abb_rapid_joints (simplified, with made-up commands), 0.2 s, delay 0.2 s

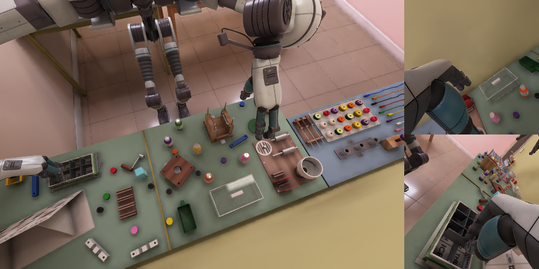R joints 113 79 -86 91 127 -73 -90, 652 -495 68, 10 4 -99, -2 100 4, 0, tips 21 50 153, 30 66 155, 6 68 155. L joints 110 55 -51 118 63 -97 52, 724 238 300, 0 0 -100, -100 0 0, 119, tips 22 14 152, 30 -130 154, 6 -130 154. Torso joints 293. Base. Camera 957 13 767, -41 12 -91, 27 96 0
T_ROB_R: MoveAbsJ [113.3,79.3,-85.7,91.3,127.0,-72.5,-90.3], v10, fine, tool0;
T_ROB_R: g_MoveTo 0.0;
T_ROB_R: Set_thumb [21.3,49.5,152.9];
T_ROB_R: Set_index [29.9,66.5,154.7];
T_ROB_R: Set_middle [6.3,68.2,154.5];
T_ROB_L: MoveAbsJ [110.3,54.6,-50.7,118.1,62.7,-96.8,51.8], v10, fine, tool0;
T_ROB_L: g_MoveTo 119.0;
T_ROB_L: Set_thumb [21.6,13.6,151.9];
T_ROB_L: Set_index [29.9,-129.6,153.6];
T_ROB_L: Set_middle [5.8,-130.1,154.5];
Set_torso [292.5];
Set_base [0.0,0.0,0.0];

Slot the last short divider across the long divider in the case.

T_ROB_R: MoveAbsJ [113.7,80.0,-84.8,92.1,126.9,-73.4,-89.4], v30, fine, tool0;
T_ROB_R: Set_thumb [23.4,63.9,147.4];
T_ROB_R: Set_index [29.7,56.4,150.9];
T_ROB_R: Set_middle [5.7,63.4,152.3];
T_ROB_L: MoveAbsJ [110.3,54.5,-50.7,118.1,62.7,-96.8,51.7], v10, fine, tool0;
